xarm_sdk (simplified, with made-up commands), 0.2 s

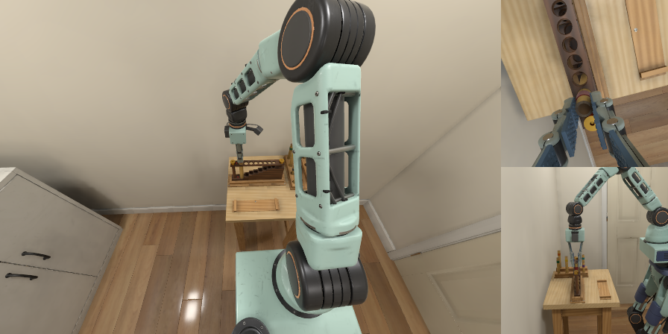R 506 147 196, 1 -1 -100, -100 3 -1, 19. Base. Camera -7 130 761, 62 -4 -78, -6 -100 0
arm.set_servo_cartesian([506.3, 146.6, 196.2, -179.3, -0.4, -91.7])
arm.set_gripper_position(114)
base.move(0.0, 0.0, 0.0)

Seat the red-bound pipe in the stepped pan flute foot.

arm.set_servo_cartesian([506.4, 146.7, 184.4, -179.3, -0.3, -91.8])
arm.set_gripper_position(65)
base.move(0.0, 0.1, 0.0)
